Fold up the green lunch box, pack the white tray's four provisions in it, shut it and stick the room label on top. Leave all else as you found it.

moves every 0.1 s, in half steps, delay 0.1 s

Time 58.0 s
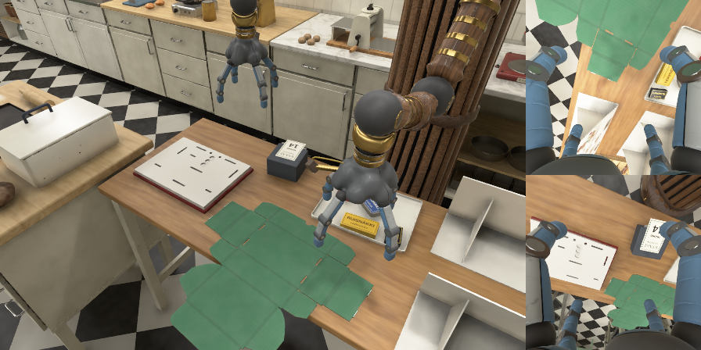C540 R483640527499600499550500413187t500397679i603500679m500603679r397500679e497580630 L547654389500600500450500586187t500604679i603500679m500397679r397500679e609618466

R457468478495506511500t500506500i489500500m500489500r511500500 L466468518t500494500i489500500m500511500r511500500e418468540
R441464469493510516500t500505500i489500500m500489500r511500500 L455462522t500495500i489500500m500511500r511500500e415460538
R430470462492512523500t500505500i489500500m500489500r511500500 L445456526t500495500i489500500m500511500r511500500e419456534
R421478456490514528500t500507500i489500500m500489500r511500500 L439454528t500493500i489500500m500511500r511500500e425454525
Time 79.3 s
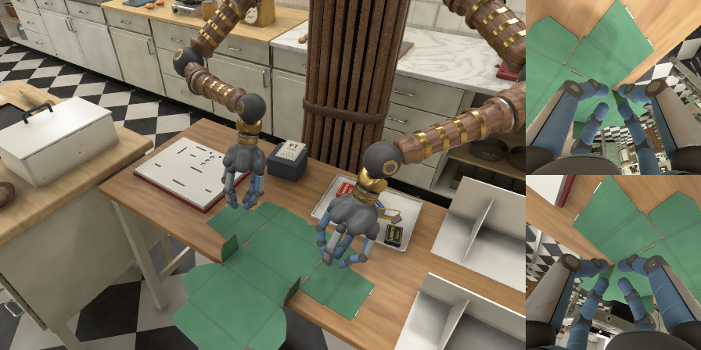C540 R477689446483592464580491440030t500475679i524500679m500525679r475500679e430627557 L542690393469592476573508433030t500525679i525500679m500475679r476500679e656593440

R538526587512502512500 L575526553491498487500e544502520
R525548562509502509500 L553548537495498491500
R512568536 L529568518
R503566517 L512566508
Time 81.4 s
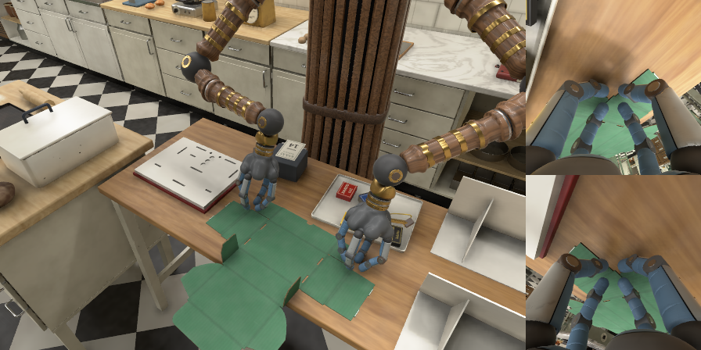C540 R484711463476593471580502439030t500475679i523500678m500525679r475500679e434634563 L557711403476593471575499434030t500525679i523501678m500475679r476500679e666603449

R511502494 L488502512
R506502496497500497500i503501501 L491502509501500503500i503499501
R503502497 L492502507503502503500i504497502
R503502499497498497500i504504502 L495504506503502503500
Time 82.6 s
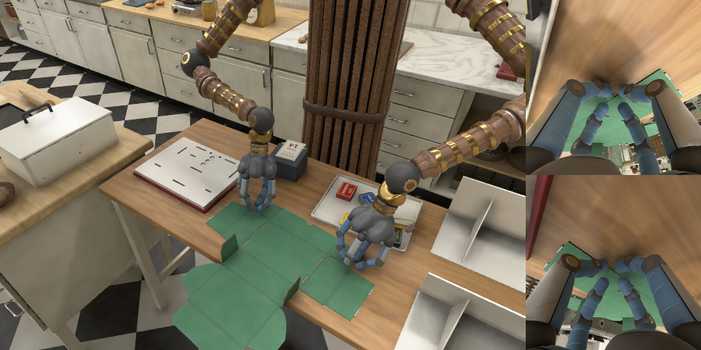C540 R486711462490592461580484443030t500475679i521496677m500525679r475500679e432634572 L556711405464592483573516433030t500524679i521505677m500475679r476500679e669602450

R500502500488498483500i510512505 L498504504513502515500i512487505
R500502500488500483500t500500501i511513505 L497502503513500515500i513486506
R502500501488500483500i511514505 L496502505513500515500t500502501i513486505
R503500499489500486500i512515505 L495500506514500513500i513485505
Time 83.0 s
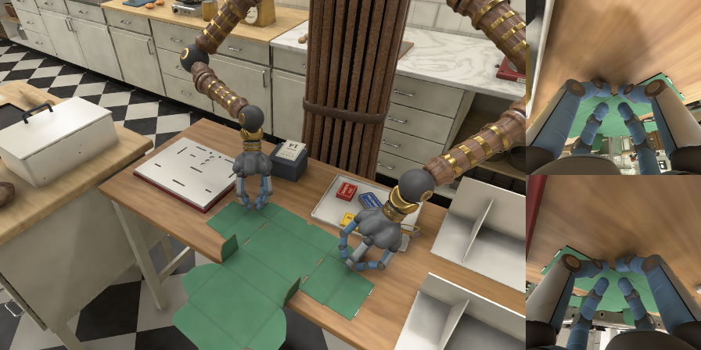C540 R485710462500589454578471445029t500476678i522496678m500525679r475500679e430633581 L556710404455589491570528434029t500523678i522504678m500475679r476500679e672600451

R505498498489500486500i512516504 L494498508514500513500t500503501i513484505
R505494498490500484500t500498501 L494496508512500512500i513483505
R507492499491500485500t500498501i511517504 L492492507510500511500t500503501i512482504
R510490498492500488500t500499500i510518503 L491490509509498509500e498510504
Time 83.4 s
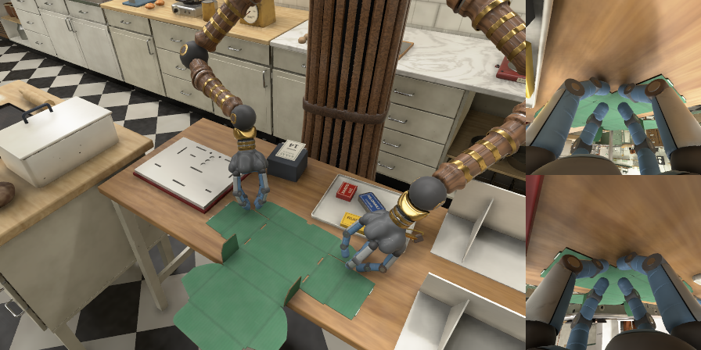C540 R484709462508586449575461447029t500476679i526495679m500525679r475500679e429633588 L557710403449586498567538437031t500525679i526504679m500475679r476500679e673602452

R512486499493500490500 L491488511509498509500t500499500i509480503e496506500
R512484497495500491500i508520503 L488486512507500508500i508480502e498508504
R513486495i508521503 L487486514i507479502
R514486493i508521503 L486486516i507478502
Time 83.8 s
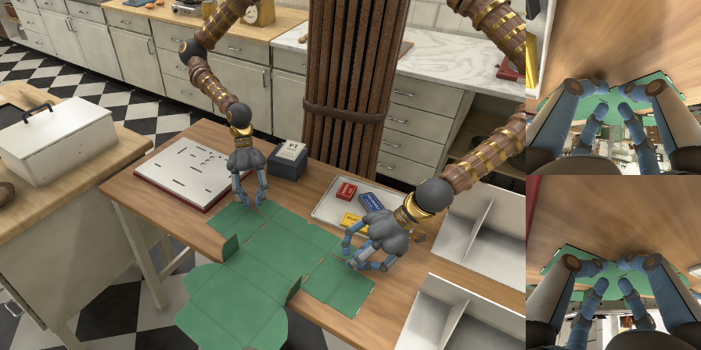C540 R484707462512584447574457448030t500475679i526495679m500525679r475500679e428631591 L557707403446584501566543439030t500525679i527504680m500475679r476500679e674602453

R517484492i508522502 L484486515i507478502
R518482490i509523502 L481484518i507478502
R523476484i510523503 L472478523i508479502
R524472480i503503501 L472472523i501499500
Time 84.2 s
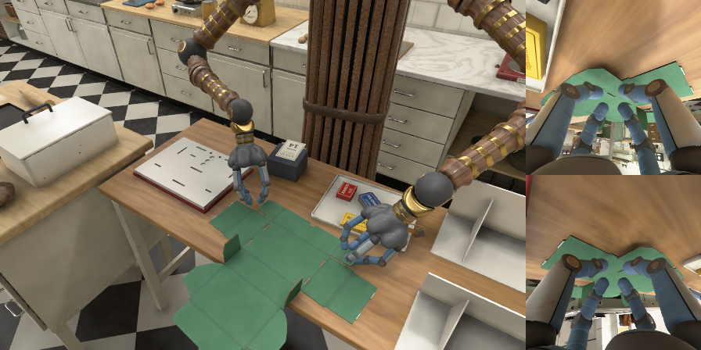C540 R487703461513584447573456448030t500475679i530514680m500525679r475500679e427631589 L554703406445584502565544439030t500525679i530485681m500475679r476500679e675600453

R527468479i494487499 L475468522i494511498
R532470477499500502500i492484498 L472470529498500499500i493513498e488478483
R537480477500500504500i494488498 L466478531495500498500i495512498
R538490473502500505500 L464490532495500496500
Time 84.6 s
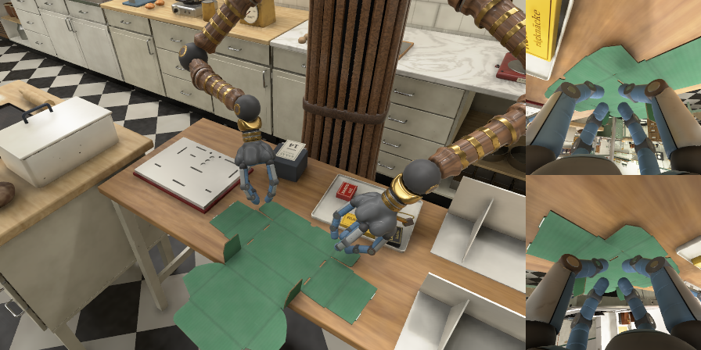C540 R492697456513584447573456448030t500475679i528506680m500525679r475500679e429632583 L549698410445584501566544439030t500525679i527493680m500475679r476500679e674597450

R543506467 L457504538
R546518461 L453518540
R543534467 L457536538
R536546474 L466546533e465536500
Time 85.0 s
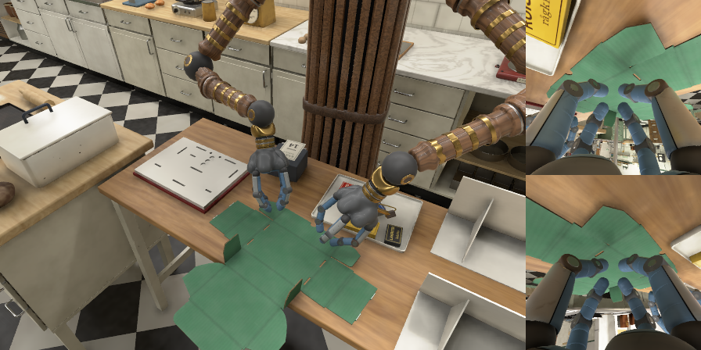C540 R503699447511585448574458448030t500475679i525500679m500525679r475500679e435636572 L538700418447585500566542438030t500525679i525500679m500475679r476500679e669598448

R525548483 L476546524e469532501
R515536491 L486538516e479526504
R501502503500500504500 L498504504496500498500
R488468512503500508500 L511468494494500495500
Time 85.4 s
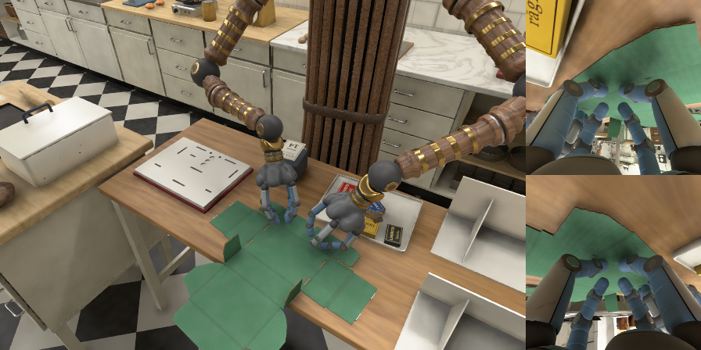C540 R508708444511585448574459448030t500475679i525500679m500525679r475500679e442641567 L534709422447585500567542438029t500524679i525500679m500475679r476500679e663605448

R478444521504500511500 L523442484491500491500
R468434527508500512500 L530432478489500491500
R454434534510502516500 L538434464486500487500
R441442535513502519500 L542442451483500484500
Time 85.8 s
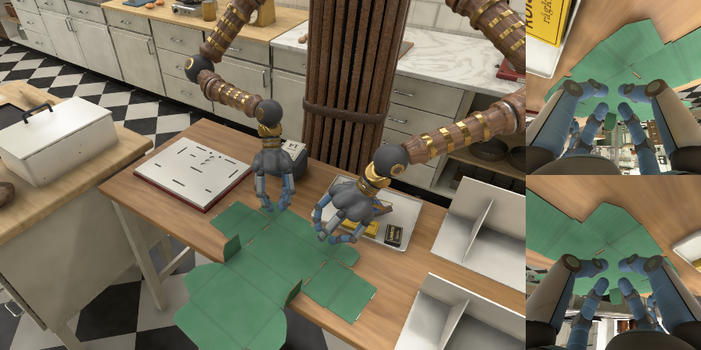C540 R501696448503587452578467446030t500475679i525500679m500525679r475500679e437637566 L540696417452588493569532435030t500525679i525500679m500475679r476500679e667598447

R423464516513502519500 L527462431483498484500e482448472
R410486495516502518500 L508484414486498483500
R405496481516502518500 L496496406486498483500
R407500478516502518500e477454459 L494500407484496482500
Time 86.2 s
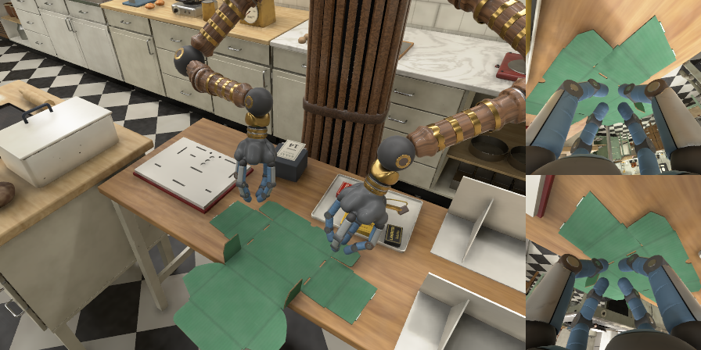C540 R484690450490591461580484442030t500475679i525500679m500525679r475500679e429628563 L545690400464592482573516433030t500525679i525500679m500475679r476500679e665587441

R414510481513504519500e483460460 L495510414484496482500
R425526486511504518500 L496524426485496484500
R450548493 L500548452489498491500
R477562496503500503500 L503564479e462538501
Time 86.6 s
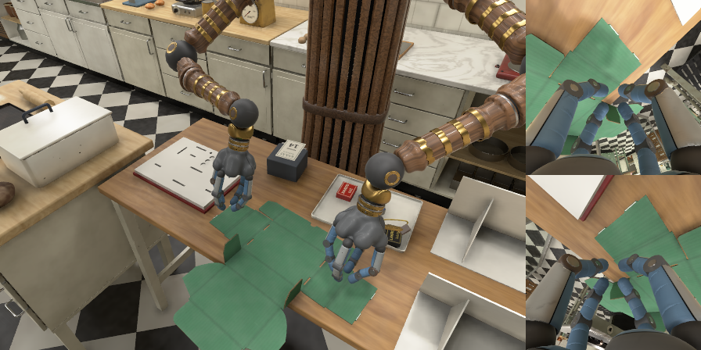C540 R465695446477593470580500440030t500475679i525500679m500525679r475500679e425620555 L544694381476593472575500434030t500525679i525500679m500475679r476500679e652584436

R493558501 L502560496e472538505
R499542502 L502544501e480528504
R501522503 L502524505e486518502
L500506504e491510500
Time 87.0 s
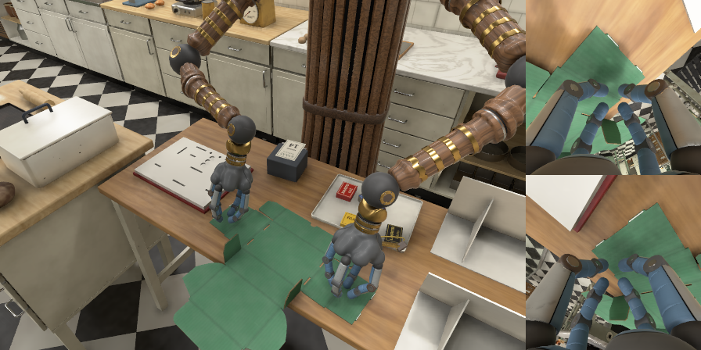C540 R463706445477593471580501440030t500475679i525500679m500525679r475500679e428623555 L545706379476593471575499434030t500525679i525500679m500475679r476500679e647591436

hold
hold
hold
hold
R515496516 L512496517
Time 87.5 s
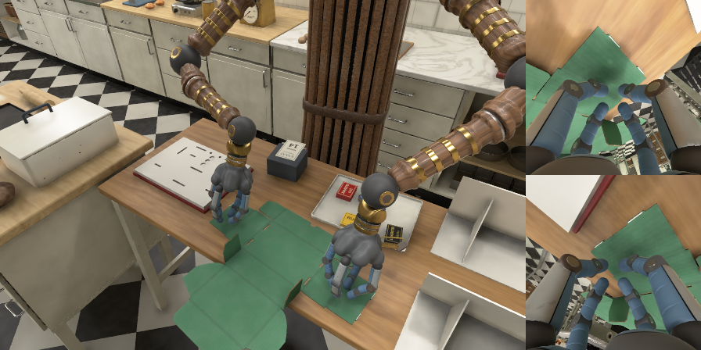C540 R463706446477593471580501440030t500475679i525500679m500525679r475500679e428624555 L545706380476593471575499434030t500525679i525500679m500475679r476500679e647592437

R533496530500502500500 L525494533
R549494542 L539492546500502500500
R557492548500502500500 L546492554
R560492551500504500500 L549494557500502500500
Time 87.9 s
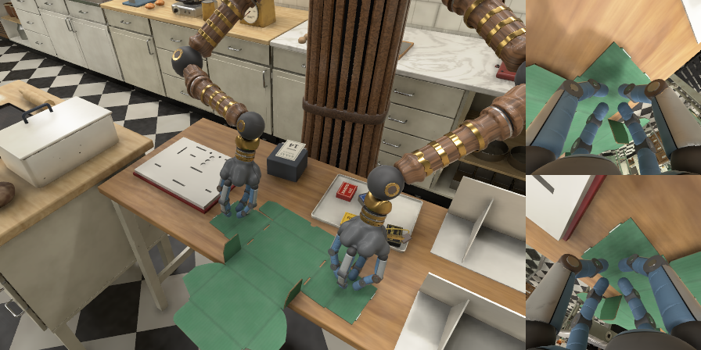C540 R471705452477593471579501439030t500475679i525500679m500525679r475500679e429626558 L551705387476593471575498433030t500525679i525500679m500475679r476500679e653591439

R559496549 L547496556e547496517
R554502542 L533506548501502498500
R545510531500502500500 L519518537
R531522514e516512490 L505528524
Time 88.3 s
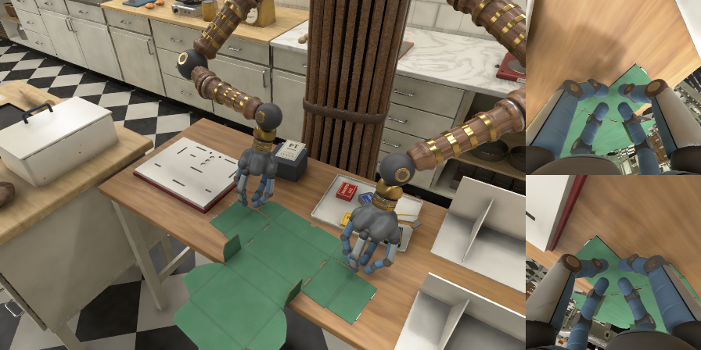C540 R484705462476593471578501438030t500475679i525500679m500525679r475500679e432630561 L559706398476593471574498432030t500525679i525500679m500475679r476500679e665591443

R516528498 L495528515
R512518492502500501500 L488516512
R515502491 L485504513
R514496493498500499500 L488502512501502503500
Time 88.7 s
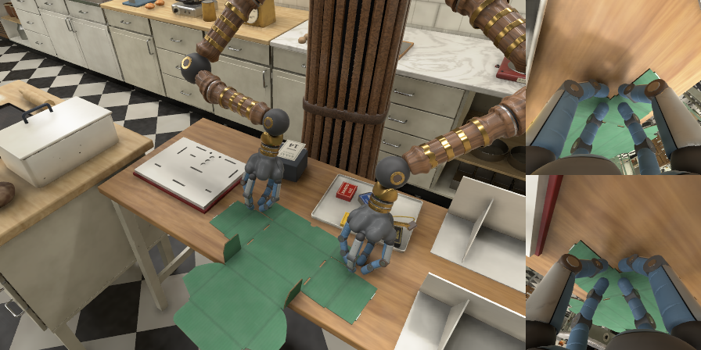C540 R488710461475593472578502437030t500475679i525500679m500525679r475500679e435633559 L558711401476593471574498432030t500525679i524501678m500475679r476500679e664595444

R506498496497498497500 L493502510503502503500i502498501
R503498497495498496500i500503500 L495502506503500503500i503496502
R503498497495500496500i500505500 L493502506503500503500i504494502
R503500499495500496500 L495502506504502506500i505494503
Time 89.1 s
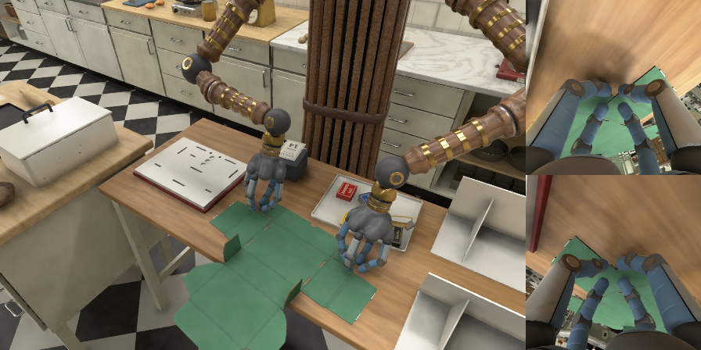C540 R489709460477593470578499438030t500475679i524495679m500525679r475500679e436633558 L557711402474593473573500432030t500525679i522505677m500475679r476500679e664596444

R503500499494498493500 L496502505506502507500
R502500501492498490500i501508500 L496502505507500510500i506492504
R500498500490498489500 L496502505508502510500i507491504
R500498500490498489500 L498504505512502512500
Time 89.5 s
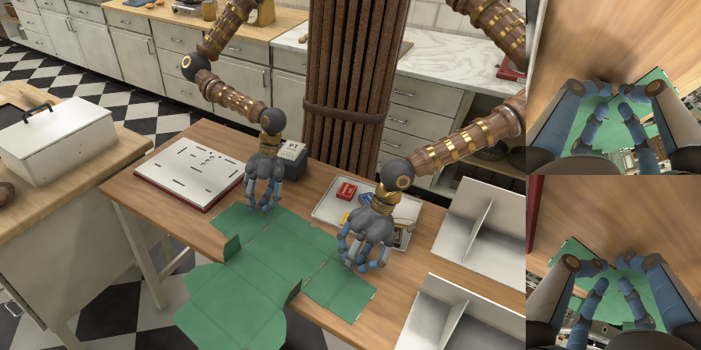C540 R490710460482592466579492439030t500475679i524493678m500525679r475500679e435633562 L557711402470593477572507431030t500525679i521506677m500475679r476500679e665595445

R499500502489498486500i501510501 L497504503513502515500i508490504
R499500502488498483500i501511501 L497504503513502515500i510489504
R501500503488498483500i501512501 L497504503513502515500i511488505
R501500503488500483500 L496504505515500516500i511487505e502498501
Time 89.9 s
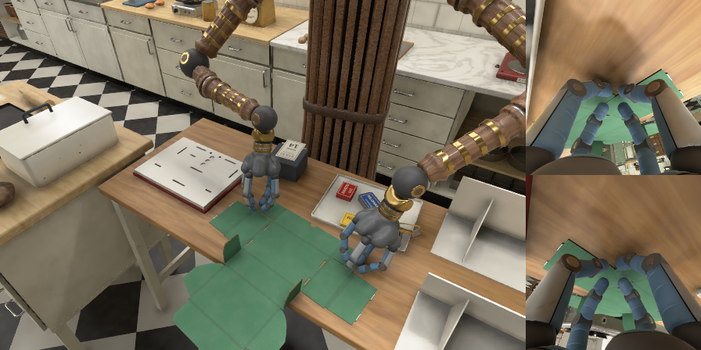C540 R489710460492591459579480441030t500475679i524494678m500525679r475500679e432633570 L557711402462591486570519431029t500524679i521506677m500475679r476500679e668593445

R502500501488500483500i502513501 L496502505515500516500i512486505
R503496499488500483500i503514501 L495502506513500515500i513485505
R503494499489500486500i503515501 L495500506511500514500t500502501e503516508
R504494500491500487500i504516502 L494498508512500512500i513484505
